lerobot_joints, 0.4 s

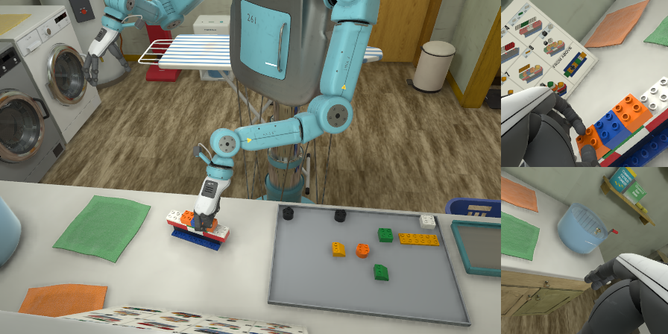R joints 30 45 -18 116 38 -89 30, 475 -308 283, 0 0 -100, 100 0 0, 96, tips 15 -12 123, 21 106 124, 4 106 125. L joints 27 15 -33 78 -5 -71 57, 532 217 68, 0 0 -100, -90 -43 0, 9, tips 17 -30 106, 18 -62 107, 6 -45 63. Torso joints 509. Base. Camera 823 729 794, -48 -56 -68, -73 68 -5
{"right_j1.pos": 29.5, "right_j2.pos": 45.1, "right_j3.pos": -18.0, "right_j4.pos": 115.8, "right_j5.pos": 38.3, "right_j6.pos": -88.8, "right_j7.pos": 30.2, "right_grip.pos": 100, "right_thumb_x.pos": 15.0, "right_thumb_y.pos": -12.0, "right_thumb_z.pos": 123.1, "right_index_x.pos": 21.2, "right_index_y.pos": 105.6, "right_index_z.pos": 124.3, "right_middle_x.pos": 4.0, "right_middle_y.pos": 106.3, "right_middle_z.pos": 125.3, "left_j1.pos": 26.8, "left_j2.pos": 14.9, "left_j3.pos": -32.7, "left_j4.pos": 78.0, "left_j5.pos": -5.1, "left_j6.pos": -71.0, "left_j7.pos": 57.2, "left_grip.pos": 9, "left_thumb_x.pos": 16.7, "left_thumb_y.pos": -29.8, "left_thumb_z.pos": 105.9, "left_index_x.pos": 18.3, "left_index_y.pos": -61.8, "left_index_z.pos": 107.0, "left_middle_x.pos": 6.3, "left_middle_y.pos": -45.1, "left_middle_z.pos": 62.6, "t1.pos": 509.2, "forward.pos": 0.0, "left.pos": 0.0, "turn_left.pos": 0.0}

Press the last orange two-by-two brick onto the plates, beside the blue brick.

{"right_j1.pos": 29.9, "right_j2.pos": 44.8, "right_j3.pos": -18.2, "right_j4.pos": 115.3, "right_j5.pos": 38.2, "right_j6.pos": -88.8, "right_j7.pos": 30.1, "right_grip.pos": 100, "right_thumb_x.pos": 15.0, "right_thumb_y.pos": -12.0, "right_thumb_z.pos": 123.1, "right_index_x.pos": 21.2, "right_index_y.pos": 105.6, "right_index_z.pos": 124.3, "right_middle_x.pos": 4.0, "right_middle_y.pos": 106.3, "right_middle_z.pos": 125.3, "left_j1.pos": 26.8, "left_j2.pos": 14.2, "left_j3.pos": -32.9, "left_j4.pos": 75.1, "left_j5.pos": -5.2, "left_j6.pos": -69.4, "left_j7.pos": 57.3, "left_grip.pos": 0, "left_thumb_x.pos": 17.8, "left_thumb_y.pos": -35.6, "left_thumb_z.pos": 103.3, "left_index_x.pos": 19.5, "left_index_y.pos": -53.8, "left_index_z.pos": 103.9, "left_middle_x.pos": 6.3, "left_middle_y.pos": -44.4, "left_middle_z.pos": 63.2, "t1.pos": 508.8, "forward.pos": -0.1, "left.pos": 0.1, "turn_left.pos": 0.0}
